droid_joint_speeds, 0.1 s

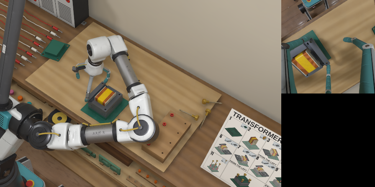R joints 144 58 -90 117 -59 94 -147, 471 -141 898, 0 20 -98, 86 50 11, 127, tips 0 -73 199, 55 32 201, -63 38 199. Torso joints 83. Base. Camera -334 -905 2343, 51 31 -80, 59 -80 6

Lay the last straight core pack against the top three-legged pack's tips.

[-0.04, 0.07, -0.01, -0.04, 0.03, 0.07, -0.09, 0.36, 0.000, 0.000, 0.000, 0.000, 0.000, 0.000, 0.000, 0.000, 0.000, 0.000, 0.000, 0.000, 0.00]
